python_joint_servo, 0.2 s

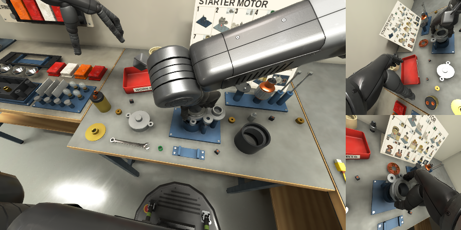R joints 126 6 -101 118 87 -98 138, 387 4 928, 0 0 -100, 86 -51 0, 73, tips 15 6 124, 23 95 127, 7 94 125, -10 43 56, -22 42 51. L joints 95 63 -48 103 102 -91 -6, 462 279 1063, 0 0 -100, -65 76 0, 96, tips 15 12 123, 21 -106 124, 4 -106 125, -13 -107 122, -28 -104 102. Torso joints 195. Base. Camera 140 16 1264, 53 11 -84, 17 -98 -2
right.servo_j([2.197, 0.113, -1.769, 2.055, 1.511, -1.719, 2.410])
right.gripper.move(0.073)
right.move_thumb(0.015, 0.006, 0.124)
right.move_index(0.023, 0.095, 0.127)
right.move_middle(0.007, 0.094, 0.125)
right.move_ring(-0.010, 0.043, 0.056)
right.move_little(-0.022, 0.042, 0.051)
left.servo_j([1.656, 1.101, -0.838, 1.792, 1.789, -1.595, -0.106])
left.gripper.move(0.096)
left.move_thumb(0.015, 0.012, 0.123)
left.move_index(0.021, -0.106, 0.124)
left.move_middle(0.004, -0.106, 0.125)
left.move_ring(-0.013, -0.107, 0.122)
left.move_little(-0.028, -0.104, 0.102)
torso.move(0.195)
base.move(0.000, 0.000, 0.000)

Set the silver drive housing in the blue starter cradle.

right.servo_j([2.192, 0.090, -1.779, 2.020, 1.532, -1.739, 2.384])
right.gripper.move(0.058)
right.move_thumb(0.015, 0.034, 0.121)
right.move_index(0.024, 0.088, 0.128)
right.move_middle(0.006, 0.076, 0.123)
